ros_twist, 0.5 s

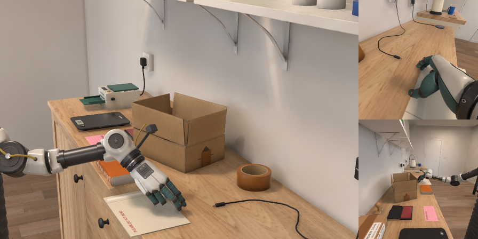R 585 -642 867, 53 -2 -85, 8 -99 8, 70, tips 16 4 124, 24 89 126, 6 89 125, -10 40 66, -21 39 60. Camera 84 -1834 1517, 38 87 -31, 92 -40 0

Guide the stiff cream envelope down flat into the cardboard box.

twist: {linear: {x: -0.015, y: 0.023, z: 0.072}, angular: {x: -0.10, y: 0.07, z: -0.02}}
gripper: {position: 0.045}
thumb: {thumb_x: 0.008, thumb_y: 0.029, thumb_z: 0.001}
index: {index_x: 0.000, index_y: -0.028, index_z: -0.001}
middle: {middle_x: 0.000, middle_y: -0.025, middle_z: 0.000}
ring: {ring_x: 0.000, ring_y: 0.000, ring_z: 0.000}
little: {little_x: 0.000, little_y: 0.000, little_z: 0.000}
